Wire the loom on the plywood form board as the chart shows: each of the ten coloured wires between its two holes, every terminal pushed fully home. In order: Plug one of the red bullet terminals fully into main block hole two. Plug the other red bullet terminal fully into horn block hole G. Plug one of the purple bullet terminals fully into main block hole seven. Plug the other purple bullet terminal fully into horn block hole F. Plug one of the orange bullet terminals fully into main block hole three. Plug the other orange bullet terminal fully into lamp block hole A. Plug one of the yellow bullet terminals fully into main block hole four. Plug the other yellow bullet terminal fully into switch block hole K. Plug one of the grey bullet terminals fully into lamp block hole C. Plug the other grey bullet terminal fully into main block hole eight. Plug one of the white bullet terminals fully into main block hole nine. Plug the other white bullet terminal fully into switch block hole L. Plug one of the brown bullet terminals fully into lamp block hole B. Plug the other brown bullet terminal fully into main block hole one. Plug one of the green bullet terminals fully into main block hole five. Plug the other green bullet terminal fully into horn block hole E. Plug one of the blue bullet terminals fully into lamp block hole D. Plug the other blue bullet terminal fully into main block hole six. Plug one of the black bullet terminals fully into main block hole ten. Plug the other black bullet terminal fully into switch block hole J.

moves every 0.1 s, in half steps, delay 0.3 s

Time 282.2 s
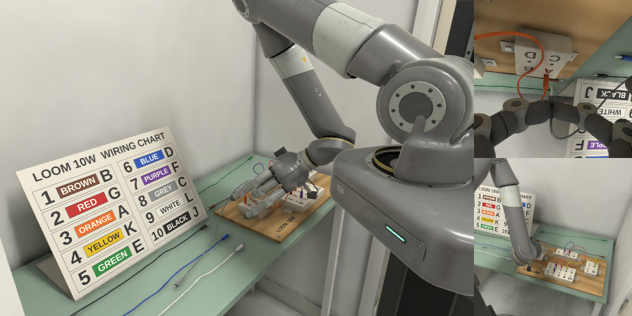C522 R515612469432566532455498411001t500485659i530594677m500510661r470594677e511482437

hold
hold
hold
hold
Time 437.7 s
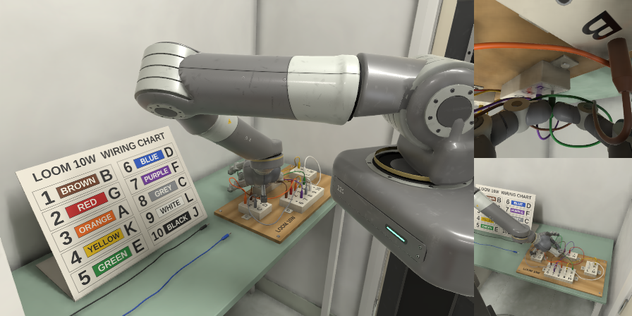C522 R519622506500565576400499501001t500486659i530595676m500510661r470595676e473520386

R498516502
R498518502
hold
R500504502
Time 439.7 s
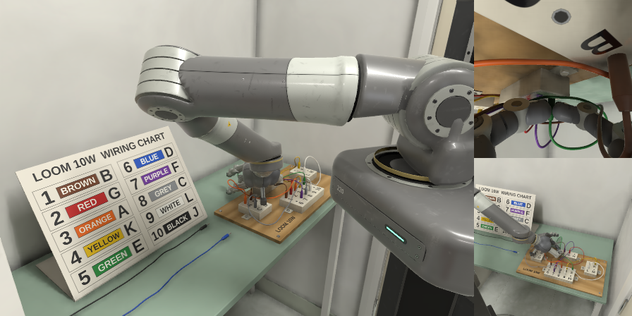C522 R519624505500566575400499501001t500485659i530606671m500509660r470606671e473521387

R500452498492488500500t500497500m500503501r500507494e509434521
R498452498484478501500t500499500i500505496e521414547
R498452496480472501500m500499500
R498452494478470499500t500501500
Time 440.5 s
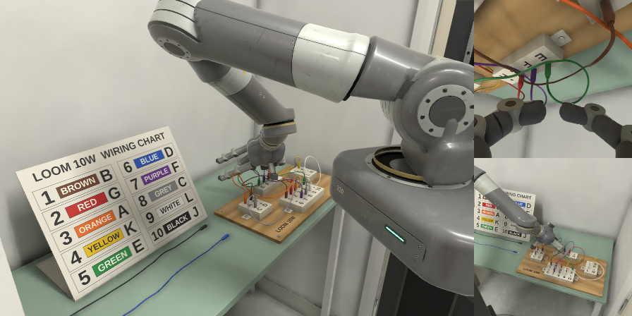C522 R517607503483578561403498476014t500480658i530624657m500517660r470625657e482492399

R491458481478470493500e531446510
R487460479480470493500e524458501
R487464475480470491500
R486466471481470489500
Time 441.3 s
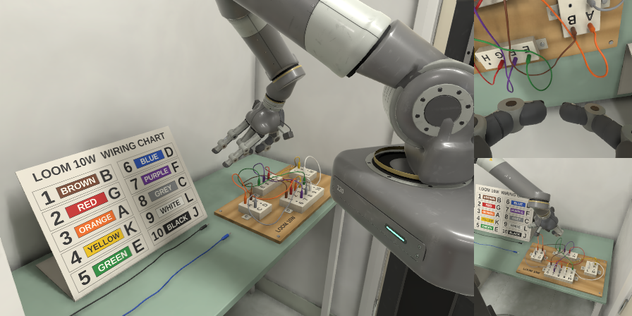C522 R512590493474593525423496436013t500481658i530625657m500517660r470625657e493471402

R478496459485470485500
R478502459485470485500
R478506459485470483500
R476508459487470481500
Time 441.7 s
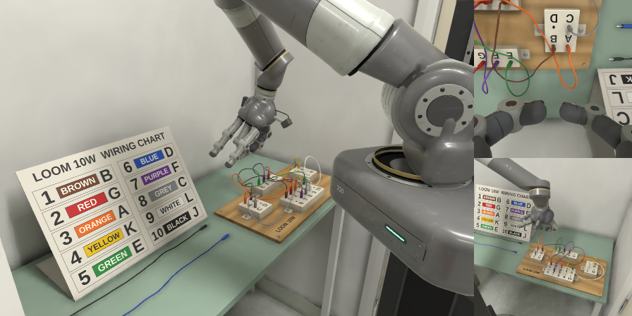C522 R508588484480598509439495421013t500481658i530625657m500517660r470625657e492470398

R478512461489470481500
R478514461489470483500
R480516461491470481500e476530471
R480518461491470481500e472534466
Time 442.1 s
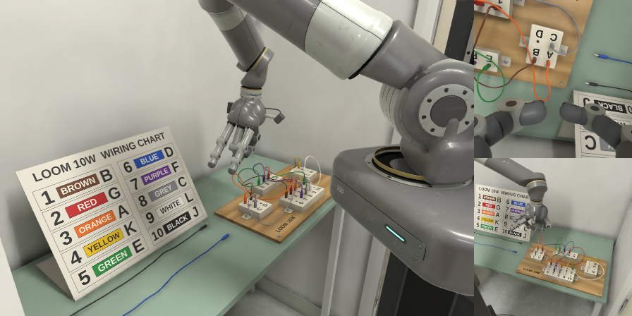C522 R504590474493600496458494409013t500481658i530625657m500517660r470625657e489473392

R478520461493470482500e474534464
R480522463493470480500e478532463
R480524465495470480500
R482526465497470480500
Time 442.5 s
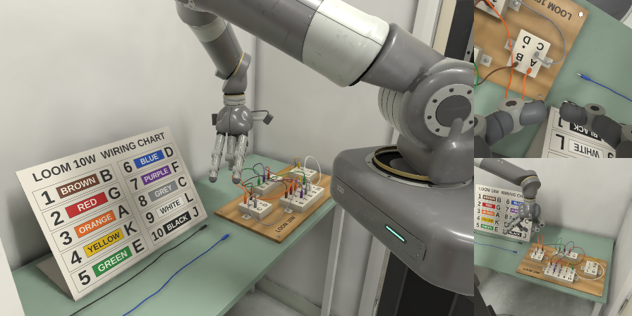C522 R499593466509599490479493403013t500481658i530625657m500517660r470625657e483480385

R480526465497470480500
R482526465497470480500
R482528465499470480500
R482528467501470480500
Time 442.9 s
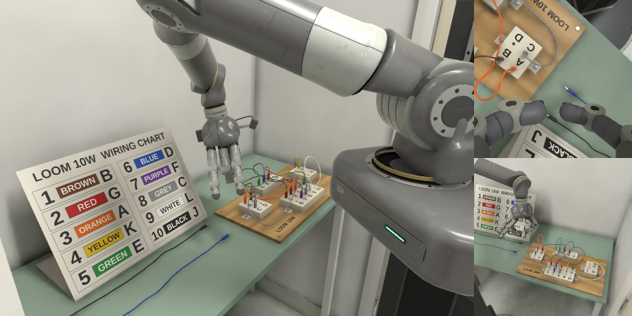C522 R496599458527596492501491400013t500481658i530625657m500517660r470625657e479487376

R484530467503470480500
R484530467503470480500
R484532469505468478500
R484532469507468480500
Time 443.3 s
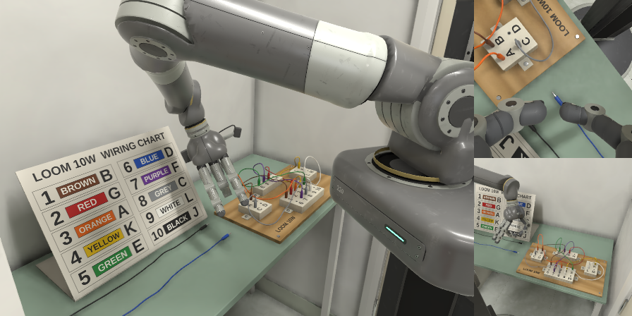C522 R492605451542591500522490403013t500481658i530625657m500517660r470625657e476497364

R486534471507470480500
R486534473507470480500
R486536473509468482500
R488538473509470482500
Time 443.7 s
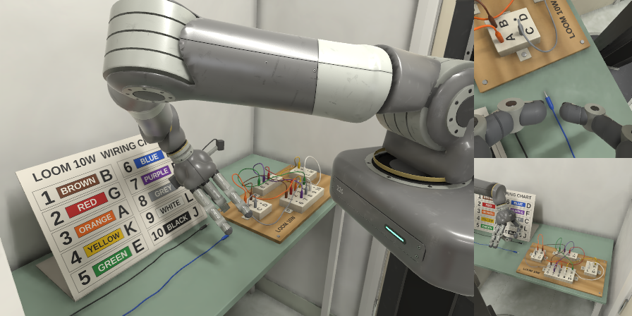C522 R489612444554583516543489410013t500481658i530625657m500517660r470625657e476508349

R491538479509476486500
R493538486506484492500
R496524494502492496500
hold
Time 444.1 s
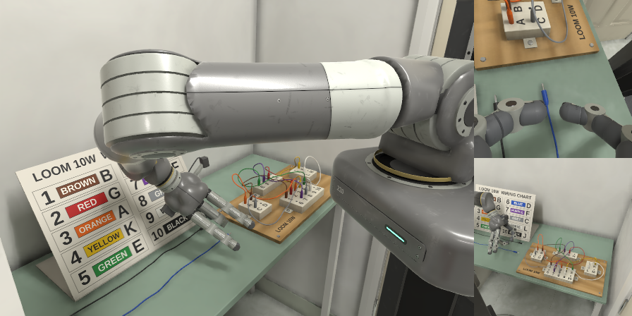C522 R487620439558574533560488421013t500481658i530625657m500517660r470625657e478521336

R500500500
hold
hold
R506506504
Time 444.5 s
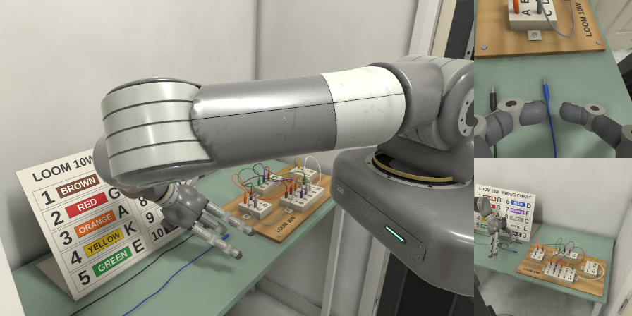C522 R486623439559573536563488423013t500481658i530625657m500517660r470625657e479524334

R511516511
R519528517
R525536521
R523536519
R517532513
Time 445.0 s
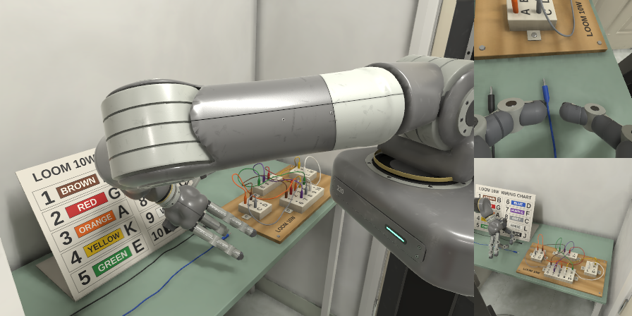C522 R488625440558573536563488423013t500481658i530625657m500517660r470625657e478526336

R508524506
R502516502
R500508500
R500504500
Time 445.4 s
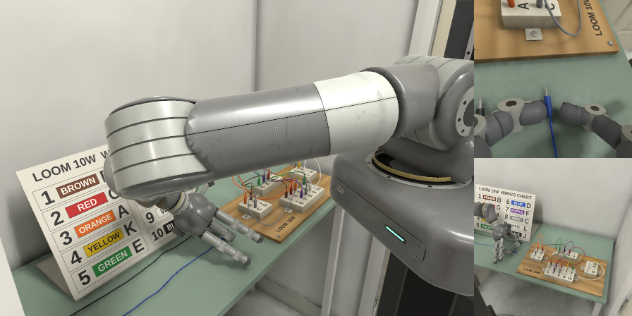C522 R492633444559573536563488423013t500481658i530625657m500517660r470625657e478531339

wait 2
R500504498t500504501m500495500
hold
Rm500495500
Rt500503501m500495500
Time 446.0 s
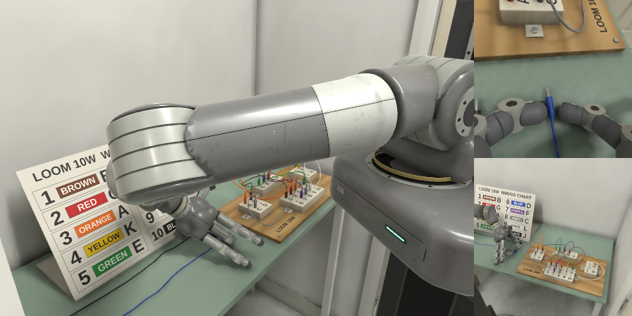C522 R492634444558573536563488423013t500481657i530625657m500517660r470625657e478532339

Rt500503501m500495500
Rt500503501m500495500
Rt500500499i500499500m500497498r500499501
Rt500503497i500496503m500492494r500495505
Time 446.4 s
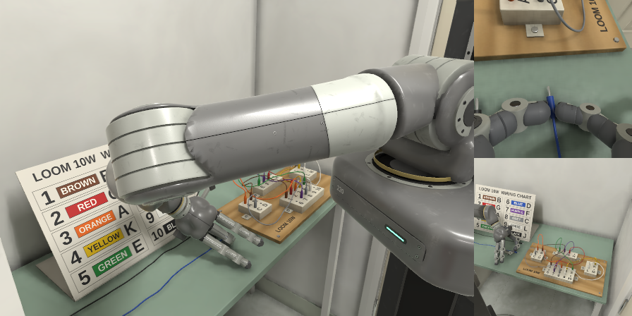C522 R492634444558573536563488423003t500485657i530625657m500511660r470625657e478532339

Rt500506495i500493506m500487491r500493506
Rt500508495i500492506m500487491r500493506
R502502500i500492506m500486492r500492506
R500498500i500492506r500492506
